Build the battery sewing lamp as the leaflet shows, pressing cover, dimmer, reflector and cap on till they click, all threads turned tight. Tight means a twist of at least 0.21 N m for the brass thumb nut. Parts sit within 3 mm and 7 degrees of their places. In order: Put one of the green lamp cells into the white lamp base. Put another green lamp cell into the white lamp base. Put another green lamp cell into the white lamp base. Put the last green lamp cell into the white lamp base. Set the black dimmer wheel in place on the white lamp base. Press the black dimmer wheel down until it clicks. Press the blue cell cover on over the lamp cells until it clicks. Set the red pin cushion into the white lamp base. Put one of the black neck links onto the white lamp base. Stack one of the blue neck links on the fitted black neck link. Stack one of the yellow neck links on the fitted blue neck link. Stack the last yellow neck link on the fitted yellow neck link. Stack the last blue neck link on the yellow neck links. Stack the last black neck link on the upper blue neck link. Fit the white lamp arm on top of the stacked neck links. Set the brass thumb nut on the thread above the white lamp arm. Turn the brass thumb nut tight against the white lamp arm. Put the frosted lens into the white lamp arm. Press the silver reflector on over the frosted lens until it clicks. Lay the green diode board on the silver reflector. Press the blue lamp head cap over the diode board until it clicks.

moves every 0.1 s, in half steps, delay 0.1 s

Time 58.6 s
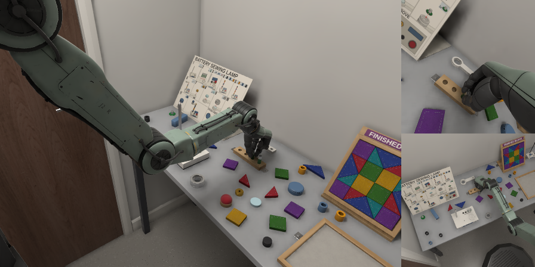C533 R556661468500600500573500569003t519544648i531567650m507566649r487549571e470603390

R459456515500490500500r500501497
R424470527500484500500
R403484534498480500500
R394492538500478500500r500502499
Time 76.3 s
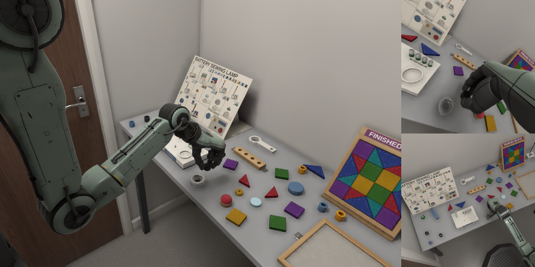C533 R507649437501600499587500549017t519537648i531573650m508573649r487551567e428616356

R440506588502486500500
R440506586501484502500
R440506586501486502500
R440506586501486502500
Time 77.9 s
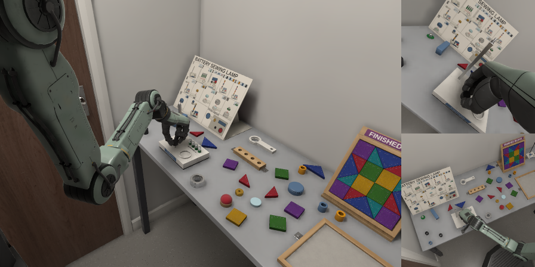C533 R477656481499600503572499569017t519537648i531573650m508573649r487551567e435615373

R502510500
R500512502
hold
hold
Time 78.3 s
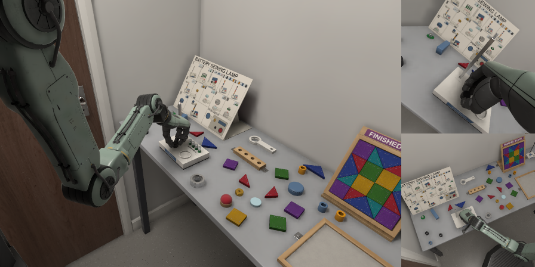C533 R477659481498600504572499569017t519537648i531573650m508573649r487551567e435615372

hold
R500500498t502522493i498487496m500491497r500500501
R500502500t503533487i497482493m499486494
R500504500t504534487i497481493m499485494
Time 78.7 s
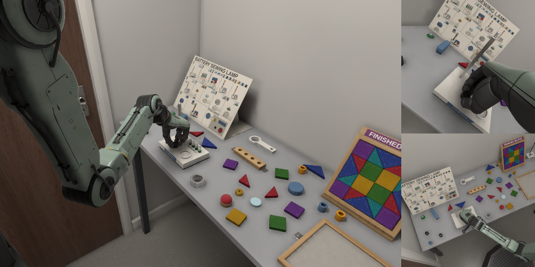C533 R477659481498600505572498569016t519538648i531572650m508573650r487551568e435615372

R500504500t504534486m499484493r500501499
R500506500t505533487i496481493
R500510500
R500516500
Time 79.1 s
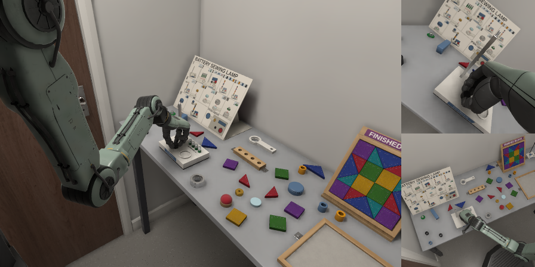C533 R477660481498600505572498569015t518538648i532571650m508573650r487552567e435615372

R500522500
R500528500
R500534498
R500534498t505534486i496483493
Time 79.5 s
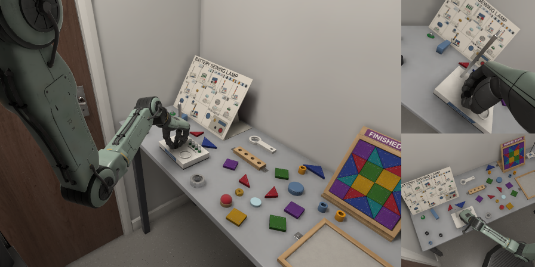C533 R477661481498600506572497569013t518539648i532570650m507572649r487552567e435615372

hold
hold
R502518500
R500510500
R500502500
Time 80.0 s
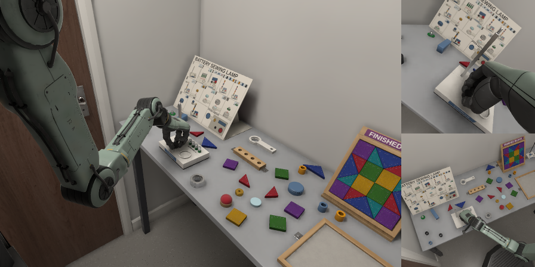C533 R477661481497600505572498569012t518540647i532570650m507572649r487552567e435615372

R500496500
R502494500
hold
hold
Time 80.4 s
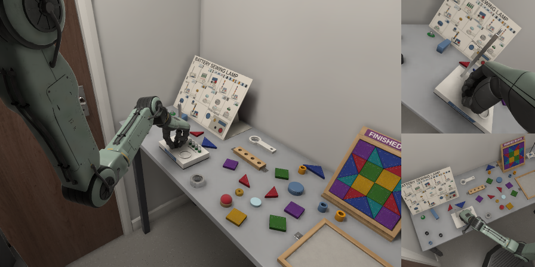C533 R477661481498600504572499569012t518540648i532570650m507572649r487552567e435615372

hold
R500496500
R500494500
R500502500
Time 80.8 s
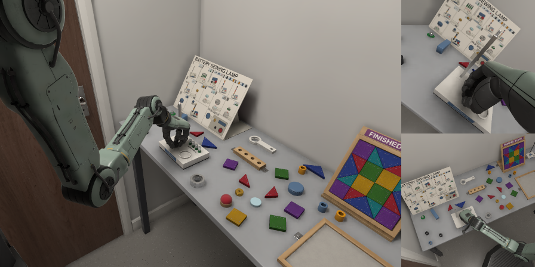C533 R477660481498600505572498569012t518540648i532570650m507573649r487552567e435615372

R500508500
R500508500
hold
hold
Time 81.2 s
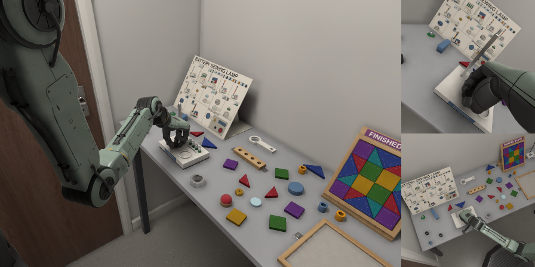C533 R477661481498600504572498569012t518540648i532570650m507573650r487552567e435615372

hold
Rt503517495i498492497m500492496
R502502500t501500500i500499500m500499500
Rt500499500i500501500m500501500
R500502500
Rt500501500i500501500m500501500
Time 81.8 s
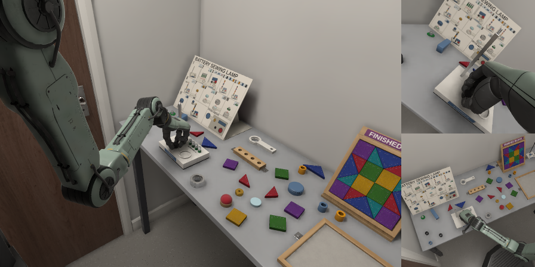C533 R477661481498600505572498569016t518538648i533572650m507573650r487552567e435615372

R500500500t500500499m500502500
R500496500t500496500i499505500m500506500r500500501
R500492500t501492500i500509499m501509500r500498505
R500492500i498509499r500499506
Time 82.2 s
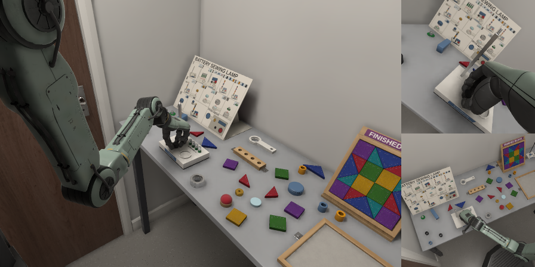C533 R477661481498600505572498569019t518537648i533574650m507576650r487552567e435615372

R500492500t501497501i499504500m501502500r500499506
Rr500499506
Rr500498505
Rr500498505
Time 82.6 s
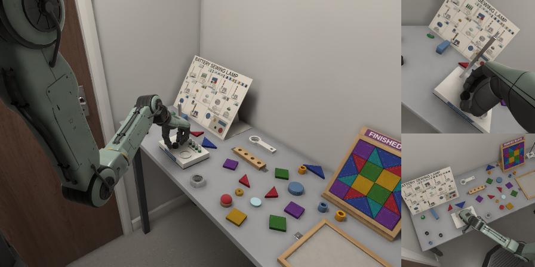C533 R477659481498600505572498569032t519531649i531582650m508582650r487550575e435615372

hold
Rt501502500i499499500m500499500
Rt501505500i499495500m500496500
Rt500505500m500496500
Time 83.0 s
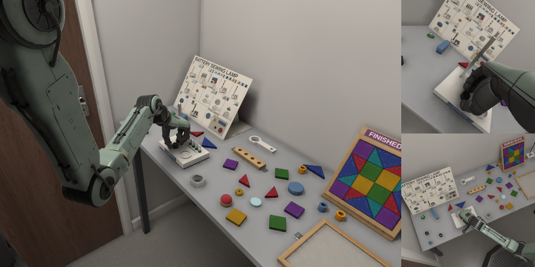C533 R477659481498600505572498569030t519532649i531581650m508581650r487548580e435615372

Rt500505500i500495500m500496500
Rt500504500i500495500m500495500
Rt500502500i500495500
Ri500499500m499500500
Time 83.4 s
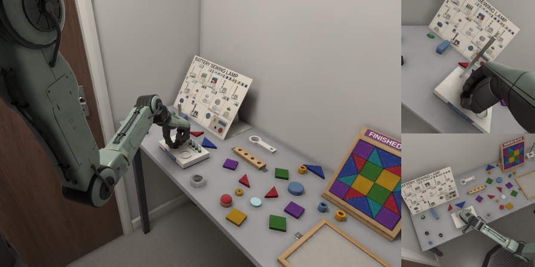C533 R477659481498600505572498569020t519536649i531575650m508576650r487548580e435615372

Rt501516495i499494497m499495497r500500498
Rt503531488i498487495m499488494r500500496
Rt505539483i497481493m499482492
Ri497481493r500500496
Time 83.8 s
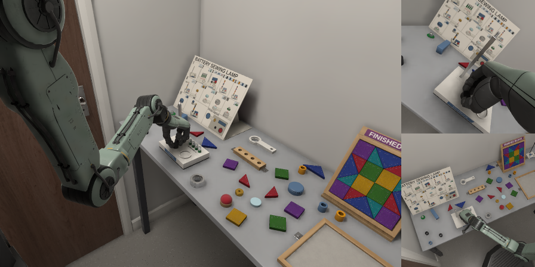C533 R477660481498600504572499569016t520540648i531574650m507575649r487548577e435615372

Rr500500497
Ri497480492r500500497
Rr500501497
hold
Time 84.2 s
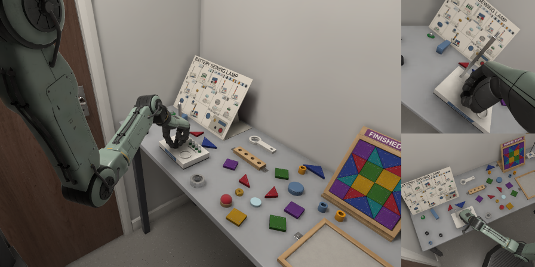C533 R477659481498600504572499569015t520540648i531574650m506574649r487548573e435615372

Rr500501497
R502506500
R502514500t504537483r500501497
R500518500
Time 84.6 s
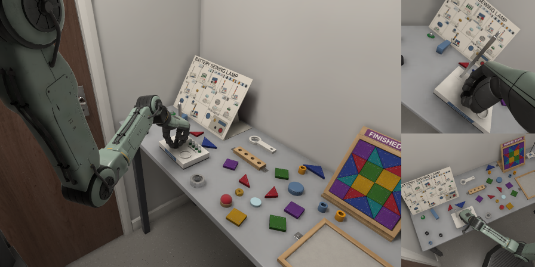C533 R477660481498600505572498569014t520540648i531573649m506573649r487550569e435615372

R502524500
R502530500r500502499
R502534500
R502536500
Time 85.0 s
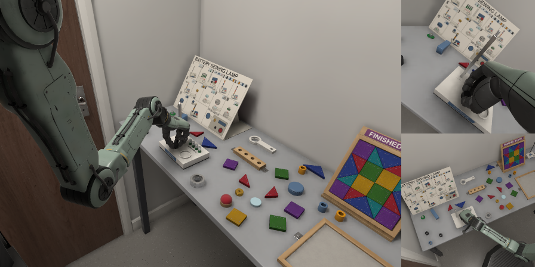C533 R477660481498600506572497569014t520540648i531573649m506573648r487551568e435615372

hold
hold
R500522498
R500512498
R502504500
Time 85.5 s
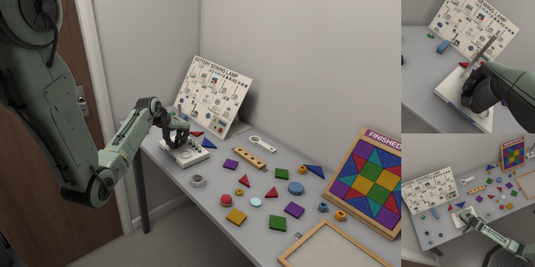C533 R477661481498600506572497569014t520540648i531572649m506573648r487552567e435615372

R500498500
R500496498
hold
hold
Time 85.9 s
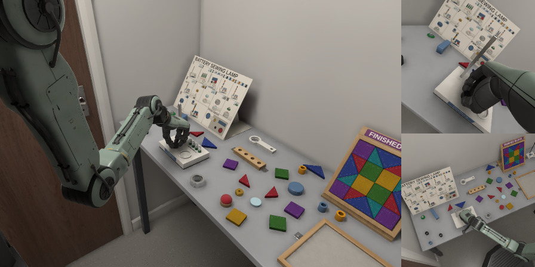C533 R477660481498600505572498569014t519540648i532573649m506573649r487552567e435615372

hold
R502496500
R502494500
R500500500
R500508500
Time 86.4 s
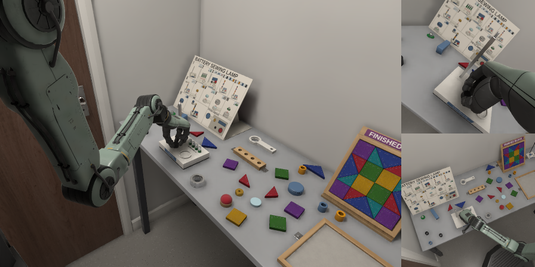C533 R477659481498600504572498569014t519540648i532573649m506573649r487552567e435615372

hold
hold
hold
R502502500t502520493i498491497m501491496
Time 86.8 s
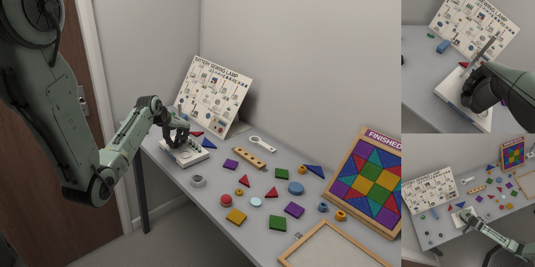C533 R477660481498600505572498569014t519540648i532573649m506573649r487552567e435615372

R502504500t500501500i500499500m500499500
Rt500499500i500501500m500501500
R500506500
R500504500t500501499i500501500m500501500
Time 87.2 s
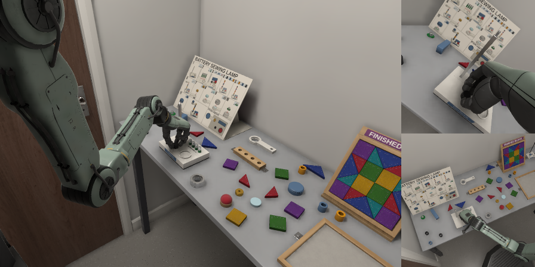C533 R477660481498600505572498569018t519537649i532574649m506574649r487552567e435615372

Rt500500499i500501500m500502500
R500498500t500496499i500505500m500506500r500500501
R500494500t500494500i499508500m501508500r500498505
R500494500m501506501r500499506
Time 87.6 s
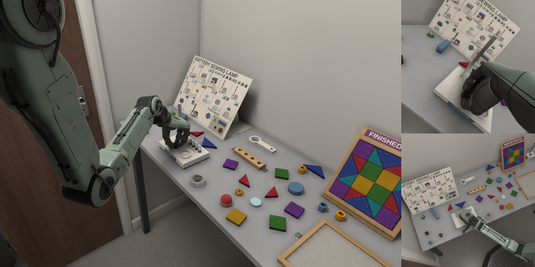C533 R477660481498600505572498569024t519535648i532577649m506578649r487552568e435615372

Rt500498501i499502501m501501501r500499506
Rm501499501r500499506
Rr500498505
Rr500498504
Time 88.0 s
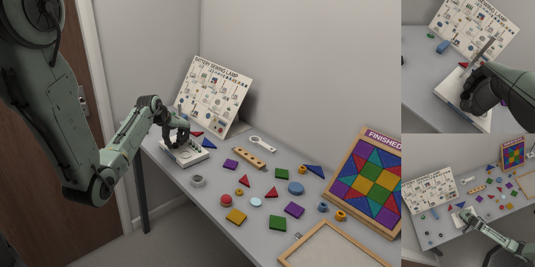C533 R477660481498600505572498569031t519531648i531581650m508581650r487550576e435615372

hold
Rt500501500i500498500m500498500r500500502
Rt500505500i500494500m500495500r500500501
Rm500495500
Rt500504500i500494500m500495500
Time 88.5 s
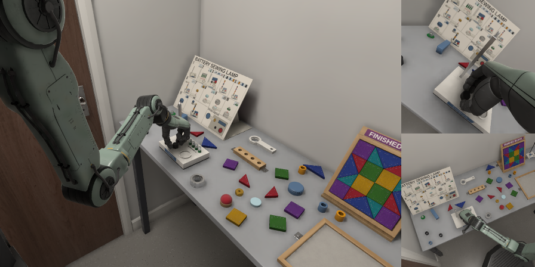C533 R477660481498600505572498569027t519533649i531579650m508579650r487549580e435615372

Rt500504500i500494500m500495500
Rt500499500i500499500m500495500
Rt501507498i499496498m500497498
Rt502522493i498489496m499491495r500500497
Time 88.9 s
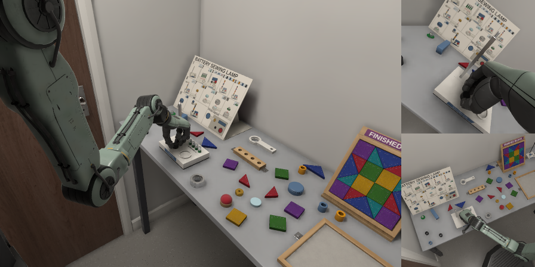C533 R477659481498600505572498569020t519535649i531574651m508574651r487548580e435615372

Rt503529490i498486495m499488494r500500496
hold
Rt503527490i497485495m500487495r500500496
hold
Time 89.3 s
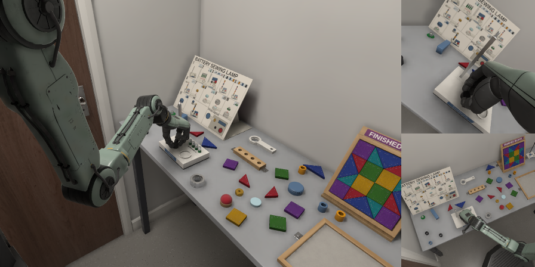C533 R477660481498600505572498569016t520538648i531573650m507574649r487549576e435615372

Rt503528489i497484494m500487494r500500497
Rm500486494r500501497
Rt503529489i497483494r500501497
Rt503531488m499485493r500501497
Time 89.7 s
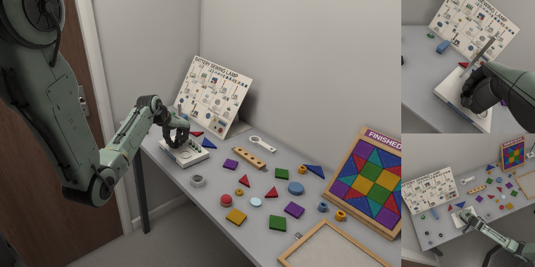C533 R477660481498600505572498569015t520539648i531573650m508574650r487549572e435615372

R500506500i497483494r500501497
R500514500t503532487i497482493m499484493
R500520500t504534486i496481493m500484493r500501498
R500526500t504538483i496480492m500482492r499502499
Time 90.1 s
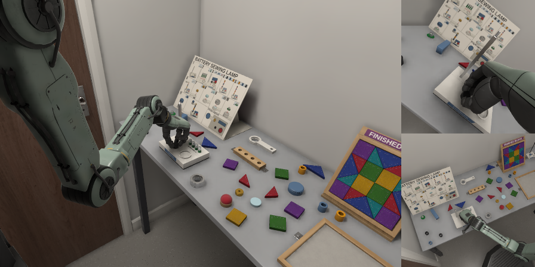C533 R477660481498600505572498569015t520539648i532572650m507573649r487550569e435615372

R500532500t505538483
R500538500
R498538500
R499536498
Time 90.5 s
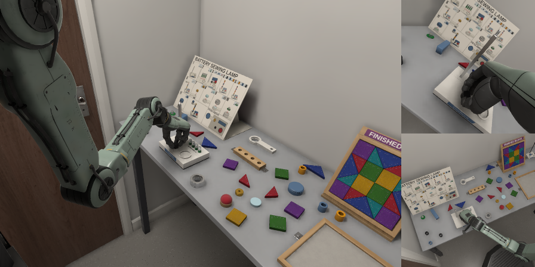C533 R477661481499600506572497569015t519538648i532570649m508572648r486552568e435615372

hold
hold
R498524500
R498514500
R500504500
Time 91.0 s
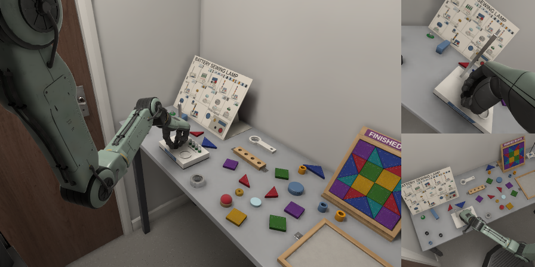C533 R477661481499600506572497569014t520538648i532571649m508573649r486552568e435615372

R498496500
R498496500
hold
hold
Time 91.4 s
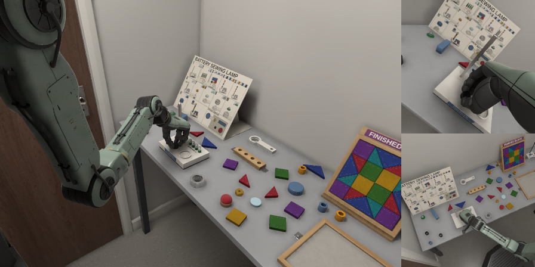C533 R477660481498600505572498569015t520538648i533571650m509573649r486552568e435615372

R500498500t502520494i497491497m499491496
R500500500t500499500i500499500m500499500
Ri500501500m500501500
hold
Rt500500499i500501500m500501500
Rm500501500
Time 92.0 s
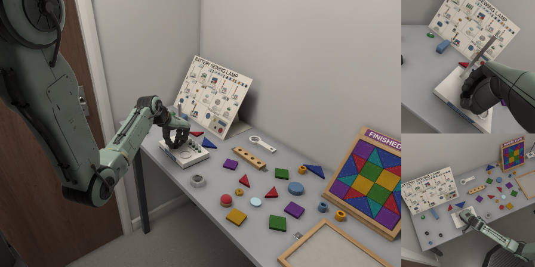C533 R477660481498600505572498569019t519536648i533573650m508575649r486552568e435615372

R498496500t500496500i500505500m500505500r500500501
R500488500t500492500i500511499m500509500r500498505
R500468498t500490501i498514500m500514500r500499506
R499444496t500492500i498511500m500510500r500499506
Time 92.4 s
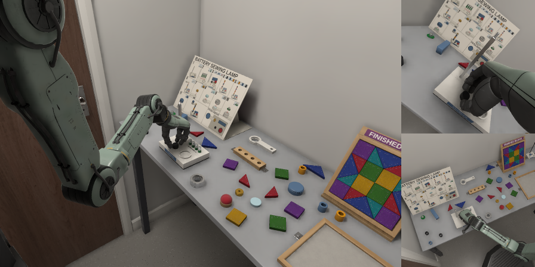C533 R477658480498600504572498569032t519530648i533580650m508582650r486551571e435615372

R493416486m500505500r501499506
R488396474t500498500r501498505
R487390468m500499500r501498504
R487398470
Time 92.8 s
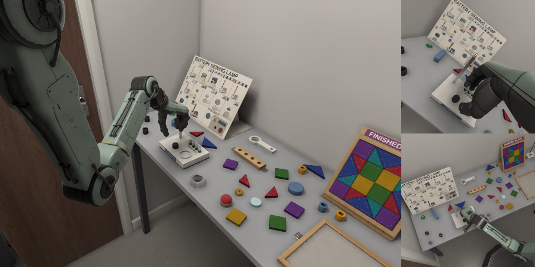C533 R475638476498600505572498569046t519524648i531589650m508589650r487549578e435615373

R490416475
R492438482
R496468491
hold
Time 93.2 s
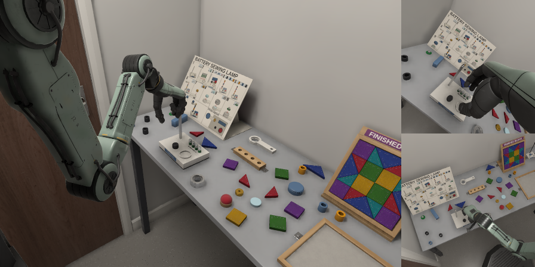C533 R473622471498600505572498569046t519524648i531589650m508588650r487548579e436615376

R500500500
hold
B500500501
R500500500 B500500509
B500500523
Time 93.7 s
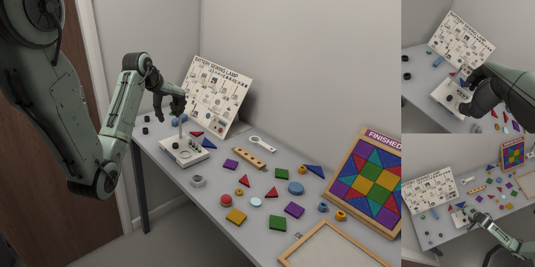C533 R473621471498600505572498569046t519524648i531589650m508588650r487548579e436614377

B500500537
R498500501 B500500545
B500500546
R498500500 B500500540
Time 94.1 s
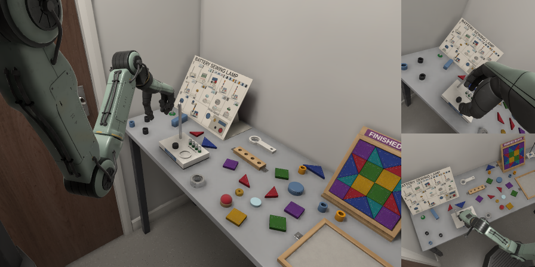C533 R460621476497600504565498576046t519524648i531589650m508588650r487548579e432614379

B500500528
B500500512
R504500499 B507500502
B520500499
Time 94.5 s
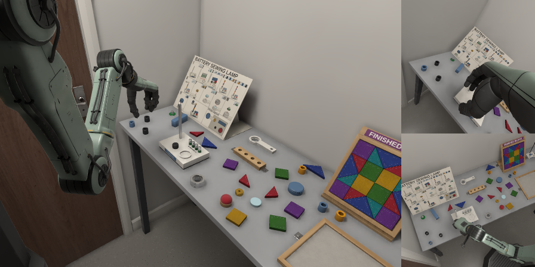C533 R448621480497600504558498582046t519524648i531589650m508588650r487548579e429614380

B534500498
B543500497
B545500498
B541500498
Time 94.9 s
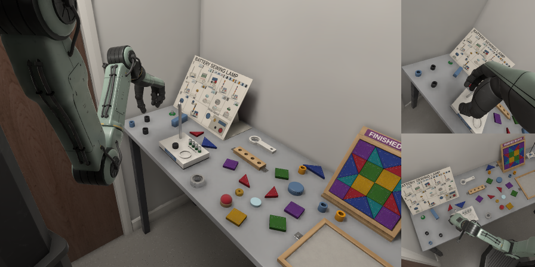C533 R454621491497600504558498582046t519524648i531589650m508588650r487548579e436614391

B531500499
B517500499
hold
hold
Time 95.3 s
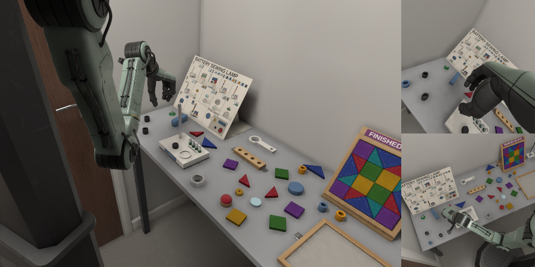C533 R462622504497600504558499581046t519524648i531589650m508588650r487548579e442614404

hold
hold
hold
hold
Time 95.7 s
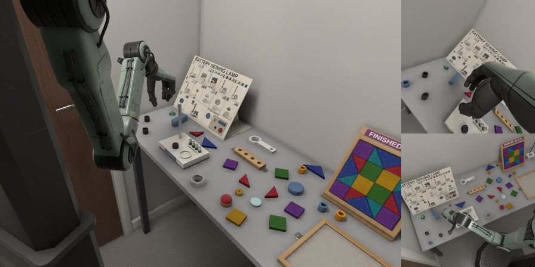C533 R462621503497600504558498581046t519524648i531589650m508588650r487548579e442614404

hold
hold
hold
hold
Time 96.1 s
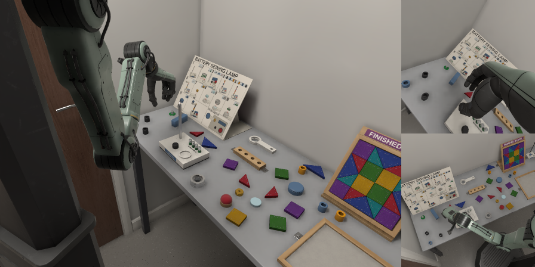C533 R461621503497600504558498581046t519524648i531589650m508588650r487548579e442614404

R507510514500486500500
R512522528500472500500
R517532541500460498500
R519538550500448498500
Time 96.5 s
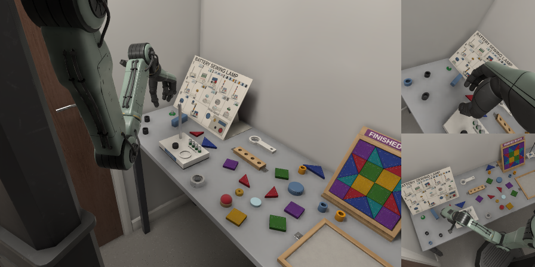C533 R463624506497600503549499587046t519524648i531589650m508588650r487548579e443614404

R522542555500444500500
R524542555500444498500
R524542555500444498500
R522542555500444498500
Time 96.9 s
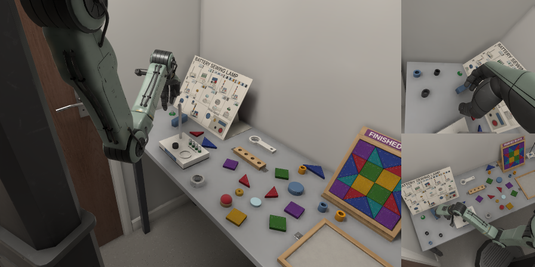C533 R467633518497600501510500600046t519524648i531589650m508588650r487548579e448612412

R520540552502446499500
R520538552502446499500
R521536550502450499500
R520534546502454500500
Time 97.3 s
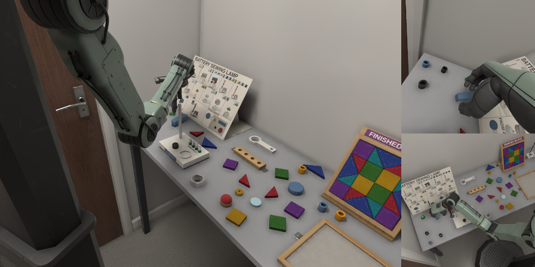C533 R472642529499600499468500595046t519524648i531589650m508588650r487548579e456606425

R517532541502458500500
R514526536502462499500
R513524532500466498500
R511524529500470498500
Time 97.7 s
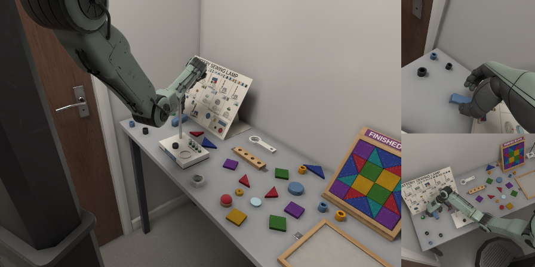C533 R476650539499600500436500577046t519524648i531589650m508588650r487548579e466594443

R510532525502476499500
R508538518502482500500
R504526507500490500500
hold
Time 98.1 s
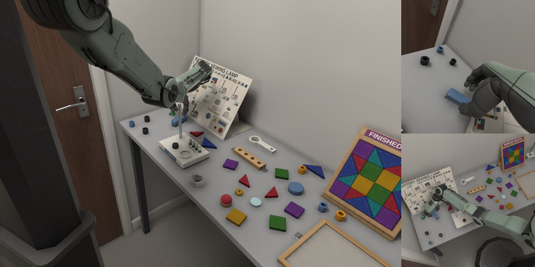C533 R478657544499600500424500565046t519524648i531589650m508588650r487548579e470586451

hold
hold
R500514502t500501500i500499500m500499500
R500528502t500505500i500495500m500495500
